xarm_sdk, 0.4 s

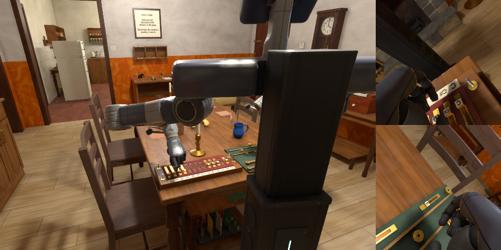R 582 -271 865, 0 0 -100, 60 -80 0, 14, tips 17 27 107, 17 67 108, 6 44 74, -10 40 66, -21 40 59. L 325 278 824, -1 -2 -100, 96 27 -2, 14, tips 18 -26 107, 18 -67 108, 7 -43 71, -10 -41 61, -22 -39 55. Base. Camera -535 271 1375, 93 -6 -36, -7 -100 -1
right.set_servo_cartesian([582.4, -271.1, 865.0, -179.8, 0.1, 37.0])
right.set_gripper_position(122)
right.move_thumb(17.0, 26.7, 106.9)
right.move_index(17.4, 67.2, 107.8)
right.move_middle(6.4, 43.7, 74.2)
right.move_ring(-9.8, 40.0, 66.0)
right.move_little(-21.0, 39.6, 59.5)
left.set_servo_cartesian([324.7, 278.0, 824.0, -179.1, 0.9, 105.9])
left.set_gripper_position(122)
left.move_thumb(17.7, -26.3, 106.9)
left.move_index(17.8, -67.2, 107.8)
left.move_middle(6.6, -42.9, 71.3)
left.move_ring(-9.8, -41.2, 60.7)
left.move_little(-21.7, -39.3, 55.2)
base.move(0.0, 0.0, 0.0)

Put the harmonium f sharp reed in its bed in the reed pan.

right.set_servo_cartesian([612.9, -195.9, 820.8, -180.1, 0.1, 14.1])
right.set_gripper_position(117)
right.move_thumb(16.9, 26.8, 106.8)
right.move_index(17.4, 67.3, 107.8)
right.move_middle(6.6, 43.9, 73.7)
right.move_ring(-9.8, 39.9, 66.0)
right.move_little(-20.7, 39.6, 59.5)
left.set_servo_cartesian([358.7, 316.0, 859.4, -179.3, 0.5, 136.2])
left.move_thumb(17.7, -25.9, 106.8)
left.move_index(18.2, -67.5, 107.3)
left.move_middle(6.6, -43.3, 73.2)
left.move_ring(-9.8, -41.2, 65.2)
left.move_little(-21.5, -39.2, 57.9)
base.move(0.0, 0.1, 0.0)
